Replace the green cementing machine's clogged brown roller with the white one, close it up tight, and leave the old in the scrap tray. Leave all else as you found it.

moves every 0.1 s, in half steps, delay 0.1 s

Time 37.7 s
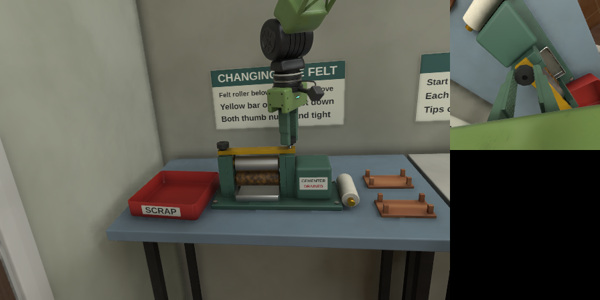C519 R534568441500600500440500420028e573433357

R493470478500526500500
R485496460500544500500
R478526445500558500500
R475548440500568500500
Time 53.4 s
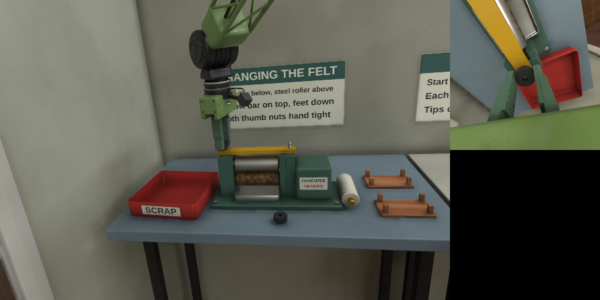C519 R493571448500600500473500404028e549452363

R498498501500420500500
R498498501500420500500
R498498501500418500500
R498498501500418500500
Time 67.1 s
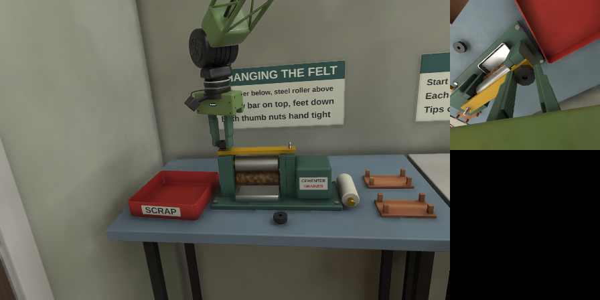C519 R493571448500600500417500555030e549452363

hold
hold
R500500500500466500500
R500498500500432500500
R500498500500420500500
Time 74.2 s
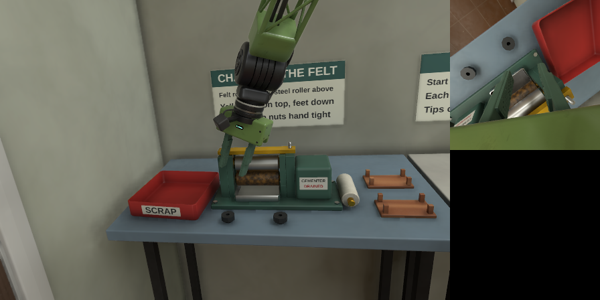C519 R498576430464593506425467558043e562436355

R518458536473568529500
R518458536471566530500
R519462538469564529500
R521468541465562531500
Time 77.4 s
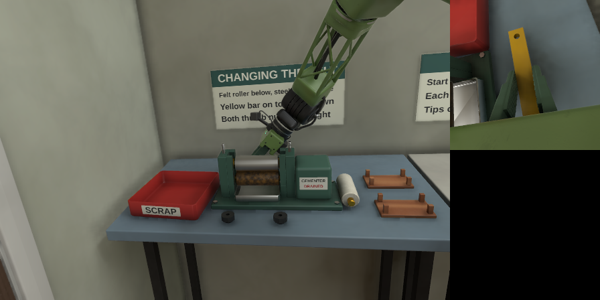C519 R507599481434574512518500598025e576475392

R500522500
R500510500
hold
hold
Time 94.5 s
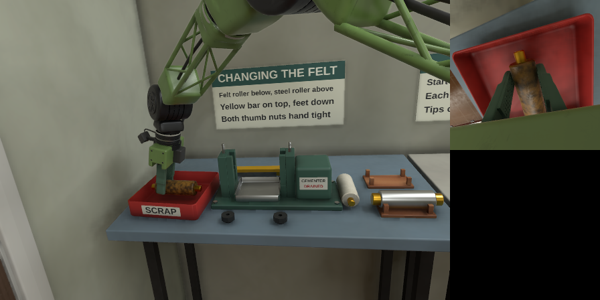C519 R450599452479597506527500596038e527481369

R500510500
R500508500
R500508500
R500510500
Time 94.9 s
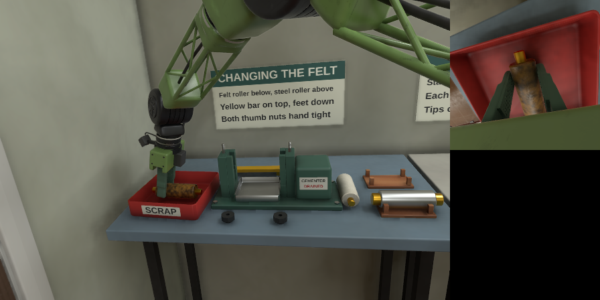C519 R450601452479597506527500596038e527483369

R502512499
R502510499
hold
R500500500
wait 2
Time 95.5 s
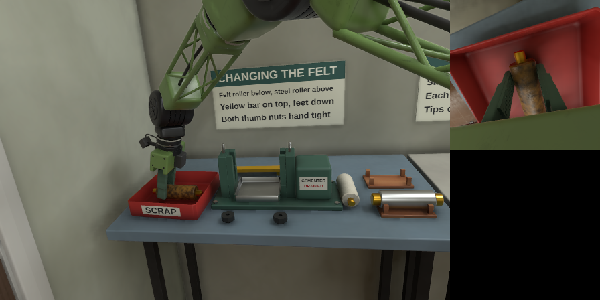C519 R450601452479597506527500596038e527483369

hold
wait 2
R500502500500500500513
hold
hold
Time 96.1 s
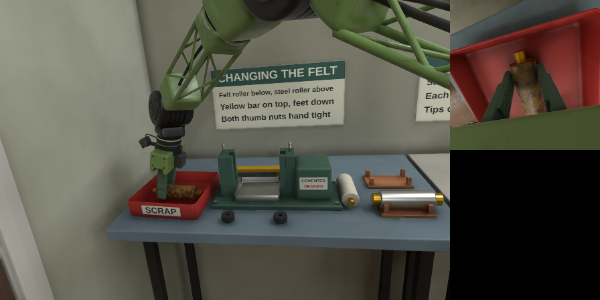C519 R450602452478597506527500596045e527483369

hold
hold
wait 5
R500484500
R500468500500500500495
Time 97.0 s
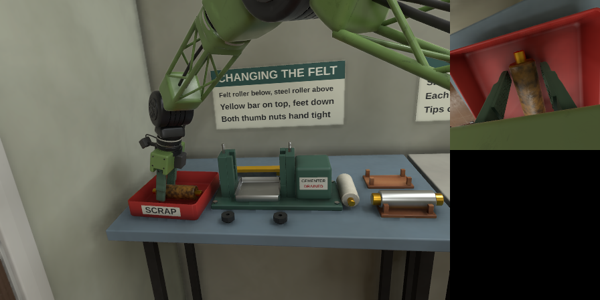C519 R450602452478597506527500596051e527482369

R502446499500498500500
R506430499500496500500
R524416497502486499500
R543414494503478498500
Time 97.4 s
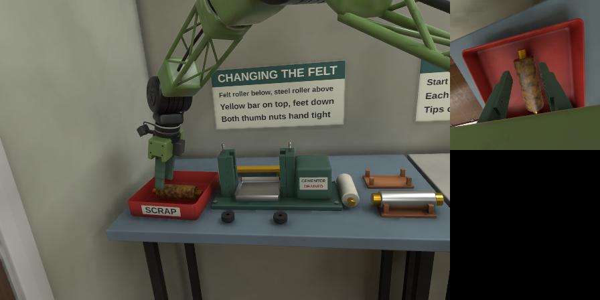C519 R452589452478597506524499597046e530473366

R565424490504470500500
R580436488504466500500
R591450488504464500500
R593460487504464500500
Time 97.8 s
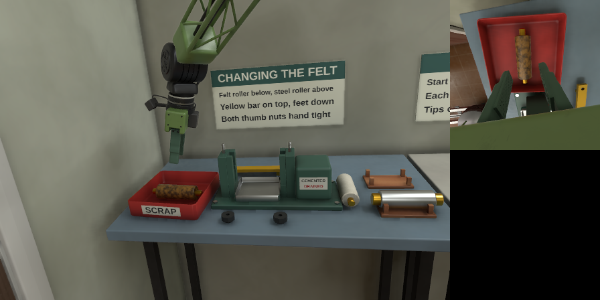C519 R467573449478597505501496600046e542457362

R598466486504466500500
R599472485504464500500
R602476486504464500500
R600478487506464499500
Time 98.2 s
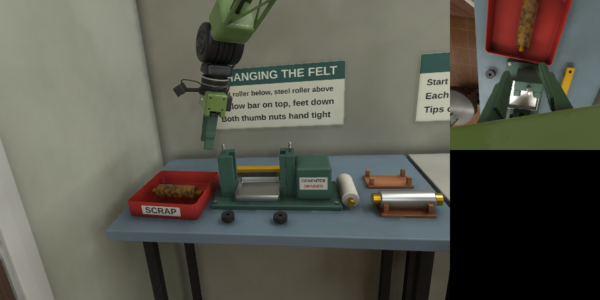C519 R488566446476597502474491596046e556444360

R600478487506464499500
R600480487504466500500
R602482486504466500500
R601484484504464500500
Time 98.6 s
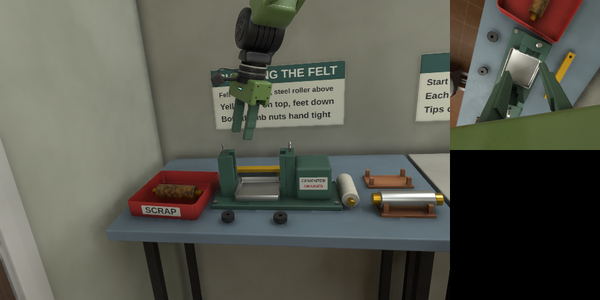C519 R510562443476597501450487586046e570434357

R601486484504464500500
R602492486506464501500
R604498485506464501500
R602504486506464501500
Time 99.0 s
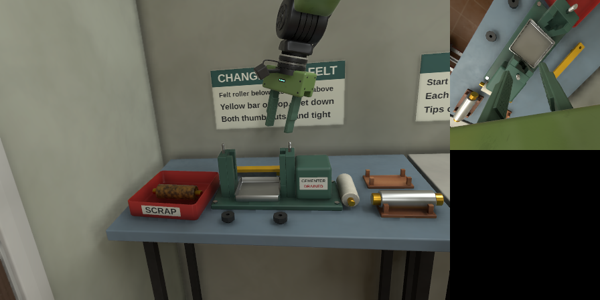C519 R533559439475597498429483568046e583427355

R600516487507466500500
R598526486507466500500
R590542486506464501500
R582560489506464501500
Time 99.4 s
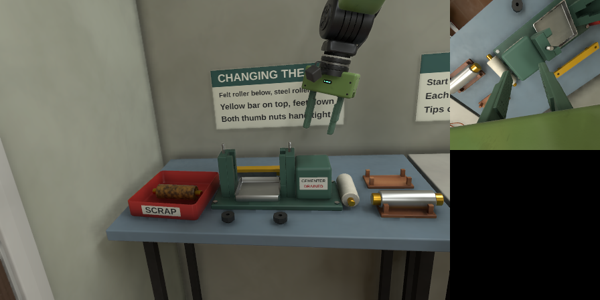C519 R554563436475597497414479546046e595425356

R567576491506466501500
R550584493506470501500
R527590495503478501500
R513582499503488501500
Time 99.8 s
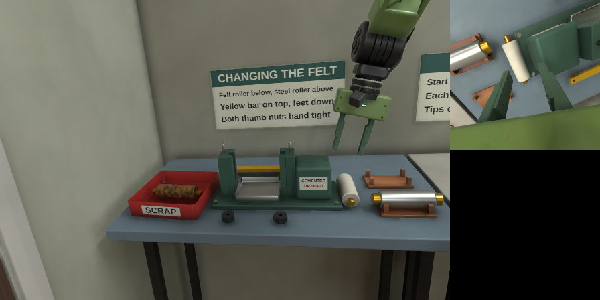C519 R567580434474597495406476523046e599432365

R506562499
R502538499
R500518500
hold
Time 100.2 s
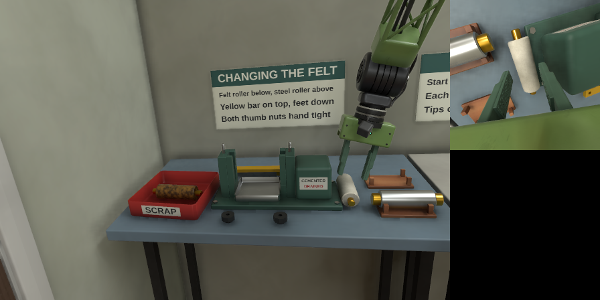C519 R569592434474596495405476519046e599438371

hold
R496512500
R493524500
R491534501500498500500
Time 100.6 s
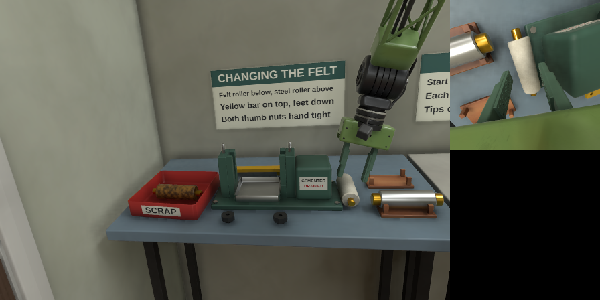C519 R568594434474597495405476519046e598439372

R491536501
R492532503500498500500
R496522500500498500482
R497512499
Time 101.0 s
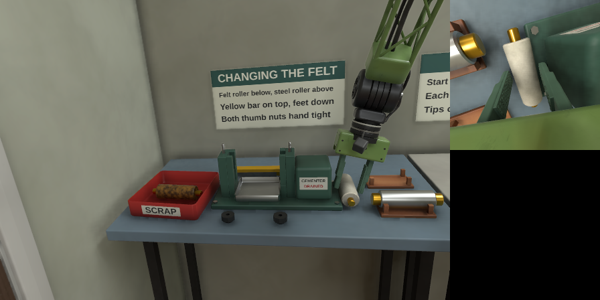C519 R566601434474597494405476518046e596444376

hold
hold
hold
hold
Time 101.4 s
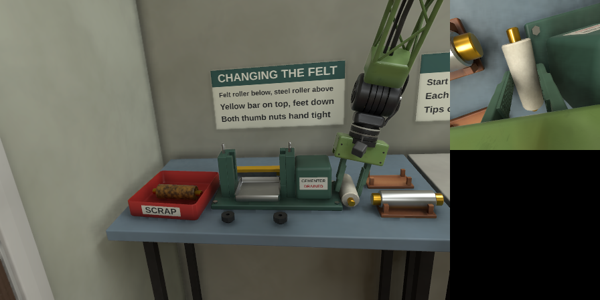C519 R566602434474596494405476518039e596444376

R500486500
R500468500
R500448500
R500434500499504498500
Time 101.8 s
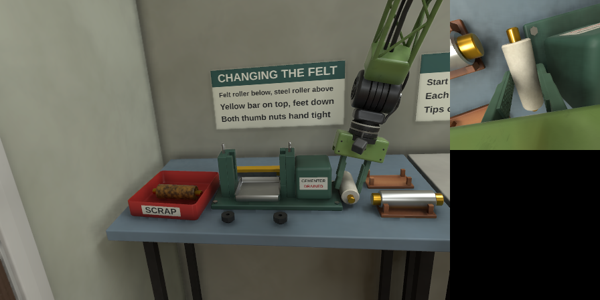C519 R566598434474597494405476518039e597440373

R497416502498518497500
R492406505500532496500
R484410508499544494500
R474416507496552493500
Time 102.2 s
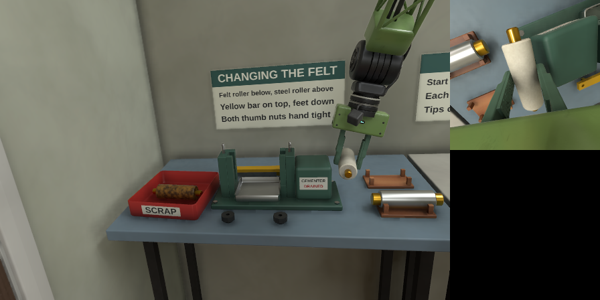C519 R565579435476597498409478534039e597429361

R460426508496554493500
R450434510496552493500
R440446514494552494500
R431460514494554494500
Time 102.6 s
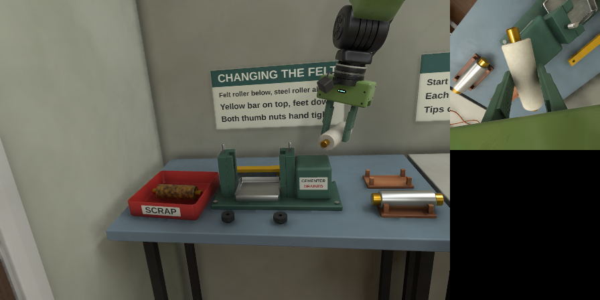C519 R556564437482598503428485568039e591423353

R422470515494554494500
R415482515492556495500
R411494515492558498500
R406504516492560498500
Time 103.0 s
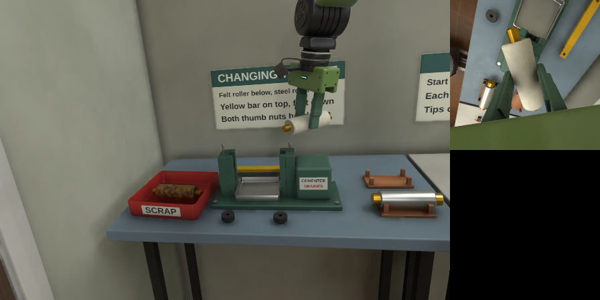C519 R538558440487599504462492592039e580427353

R404508515492560498500
R408520515493558500500
R419534513493552500500
R440542509494538501500
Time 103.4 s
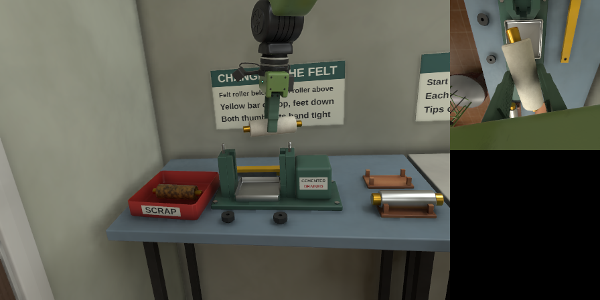C519 R518562444490599502505498600039e567436357

R468542506498518501500
R492528503
hold
hold
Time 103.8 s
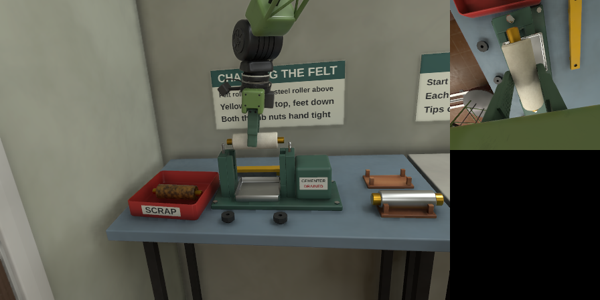C519 R512570445490599502518500598039e563440360

hold
hold
R500514500
R500530500
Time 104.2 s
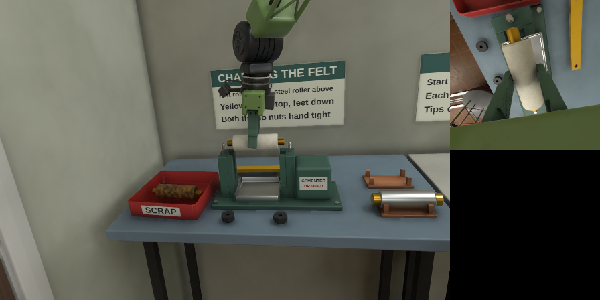C519 R512570445490599502518500598039e563441360

R500548500
R502554499
R500558500
R500558500
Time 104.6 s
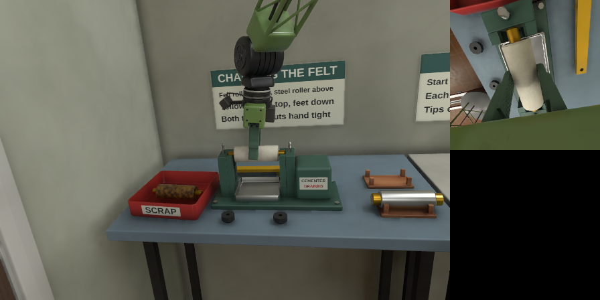C519 R512581445490599502518500598039e561446365

R500552500
R500546500
R500532500
R502522499
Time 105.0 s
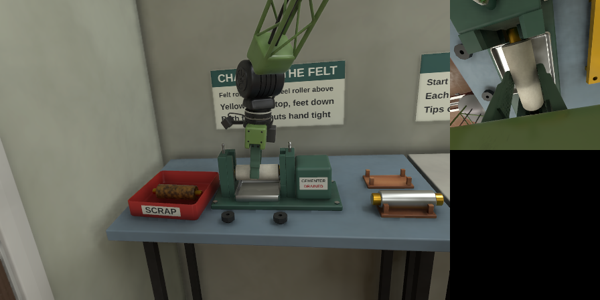C519 R512592445490599502518500598039e559451368

hold
R500502500
hold
hold
R500502500498500501513
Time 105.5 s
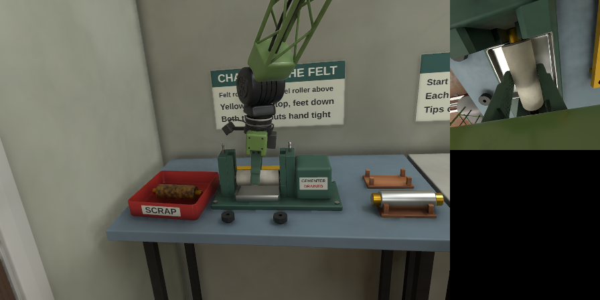C519 R512594445490599502518500598039e559452369

hold
hold
R500498500
hold
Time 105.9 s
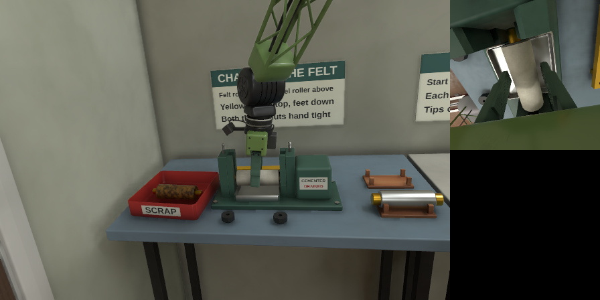C519 R512594445489599501518501598052e559453369

hold
hold
R500484500
R500468500
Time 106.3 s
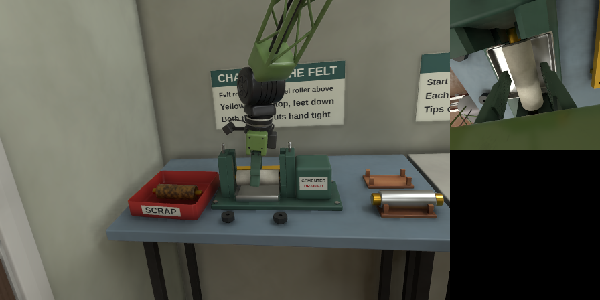C519 R512593445489599501518501598052e559452368

R500448500
R500438500
R500430500
R503428498
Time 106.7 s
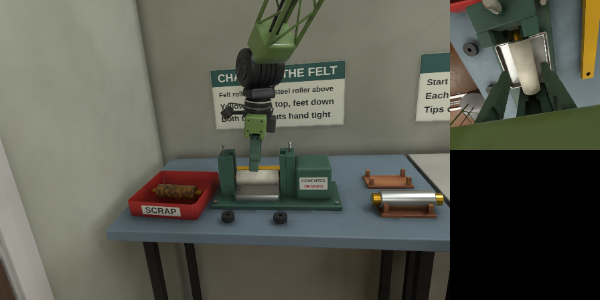C519 R512579445489599502518500598052e562445364

R515426493500500504500
R532424487503500508500
R560446479503500512500
R580474469502500515500
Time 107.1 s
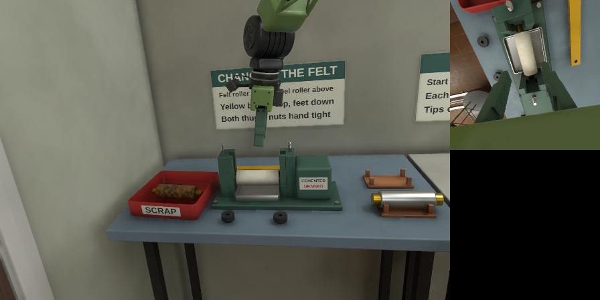C519 R519565442484599503518500598052e570433357

R594498465501500516500
R593512464501500516500
R592524466502500515500
R591530465503500517500
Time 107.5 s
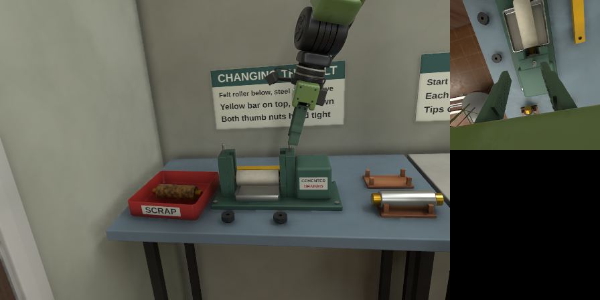C519 R539567434472596505518500598052e585425353

R591532465503500517500
R591534465502500515500
R589534466502500515500
R589534466501500516500
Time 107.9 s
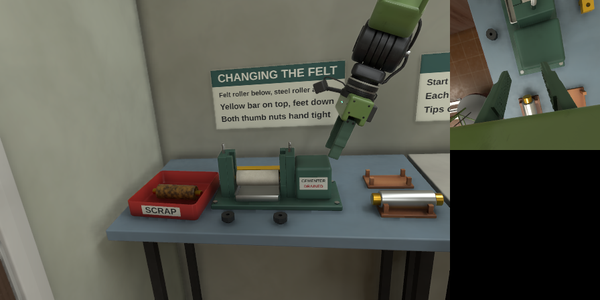C519 R559574426460591508518500598052e600423355

R590534467501500516500
R588536467502500515500
R581544468502498515500
R572548472503498512500
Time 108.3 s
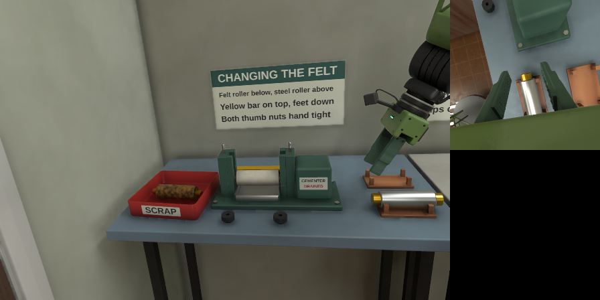C519 R578582419449586509518500598052e615425360

R548546482
R522534491499500503500
R505520497
hold
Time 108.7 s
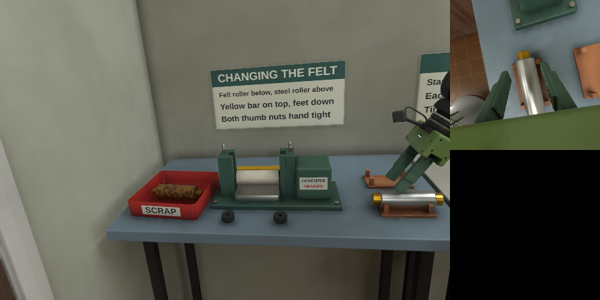C519 R585590416446584509518501598052e620430366

hold
hold
R500512500
R500526500
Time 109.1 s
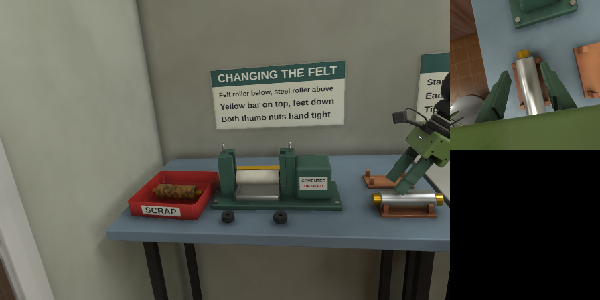C519 R585591416446584509518500598052e620431366

R501538502
R502540499
R502534499
R500524500502500499470
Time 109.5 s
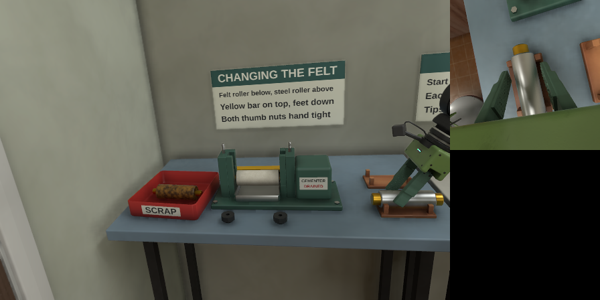C519 R585599416446584509518501598052e620436372

R500512500
R500504500
hold
R500502500
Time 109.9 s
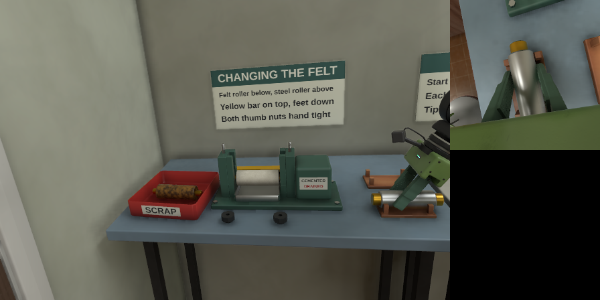C519 R585600416447584510518500598039e620438373

hold
hold
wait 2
R500488500
R498472501
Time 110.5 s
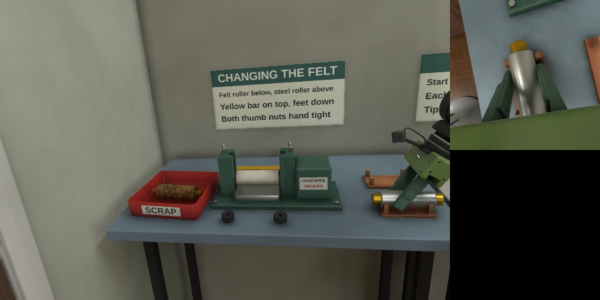C519 R585600416447584510518500598038e620437372

R492446503
R484426508
R462422514
R440428521
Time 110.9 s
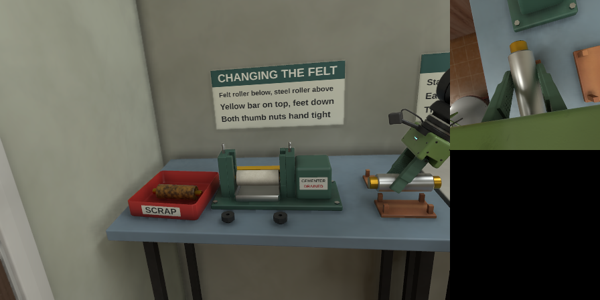C519 R581586418447584510518500598038e617428363

R425440528499500498500
R419448529
R416454531
R416458531
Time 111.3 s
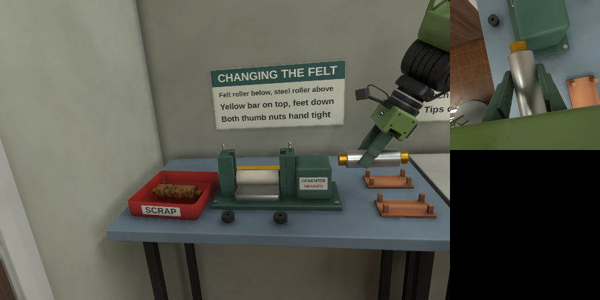C519 R563575424447585509518500598038e606424357

R416458531502500499500
R414458532501500497500
R416456531
R416458531
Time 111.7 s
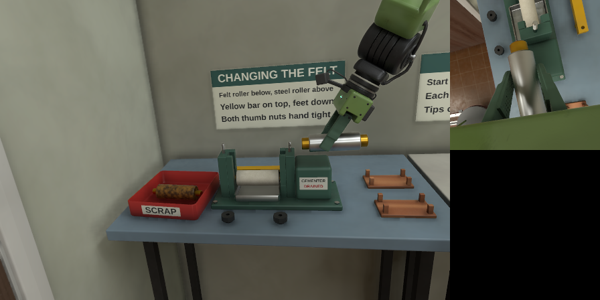C519 R544566431449585509518500598038e596423354

R415460529500500500500
R413462531
R412466533
R412474533
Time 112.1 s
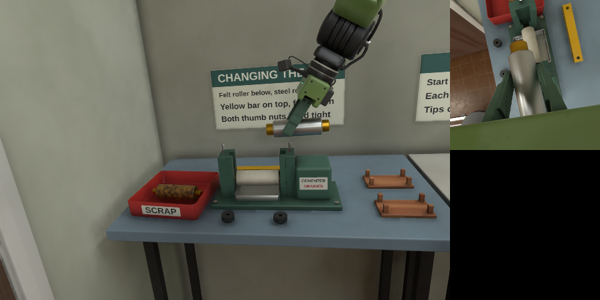C519 R525558439449586509518500598038e586425354

R412492533501500497500
R419510529
R438536522
R462554514
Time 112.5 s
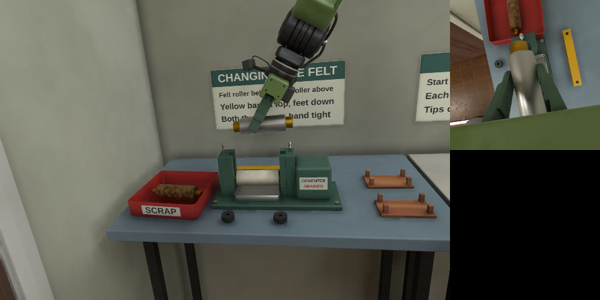C519 R508561445450586509517500598038e575432358

R484552508
R497536502
R502514499
hold
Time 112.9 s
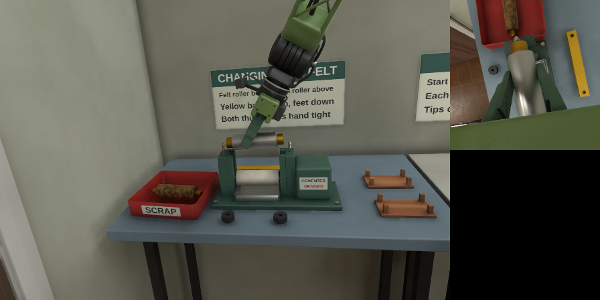C519 R506569446450586509518500598038e573438362

hold
hold
R502498499
R502502499
R502514499
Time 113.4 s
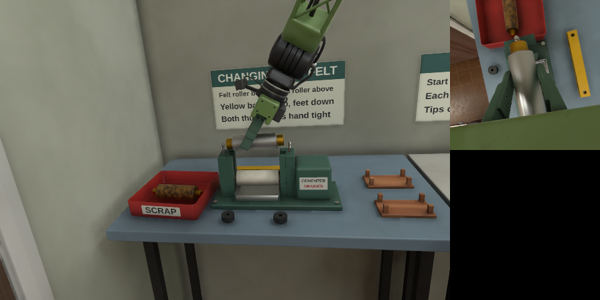C519 R506570446450586509518500598038e572438362

R502558499
R502594499
R501572502
R500520500
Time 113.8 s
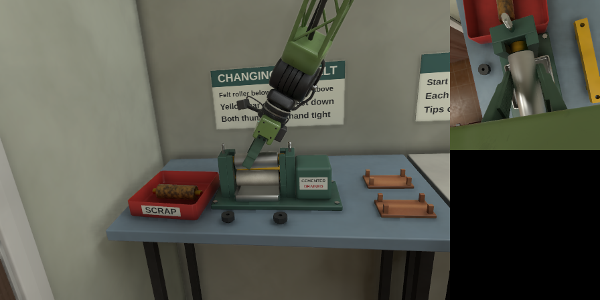C519 R506584446450586510518499598039e570445368

R499496498
R500494500
hold
hold
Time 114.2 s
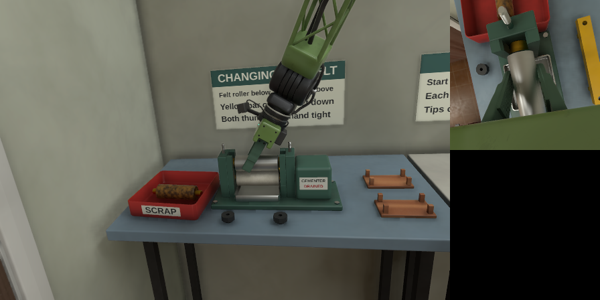C519 R506584446450586509518500598038e570445368

R502496499500500500500
hold
R500500500500500500512
hold
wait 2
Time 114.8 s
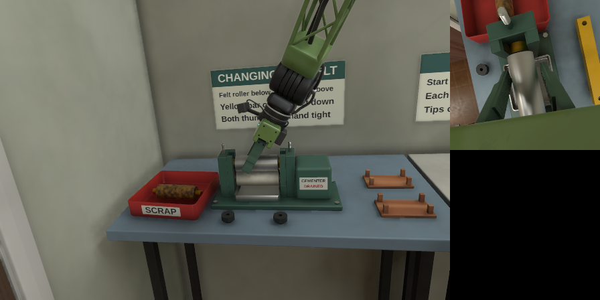C519 R506584446450586509518500598051e570445368

R500500500
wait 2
R500498500
R500484500
R500468500500500500491
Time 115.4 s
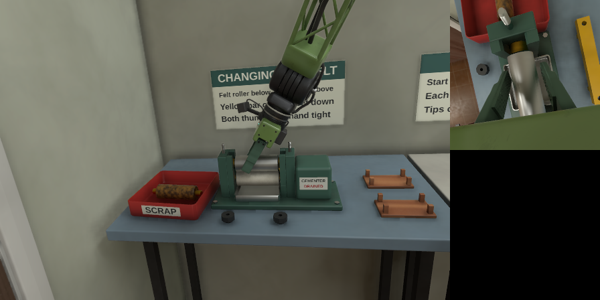C519 R506582446450586509518500598051e570444367

R501450502
R501444509
R501458532500500504500
R501482558501500509500
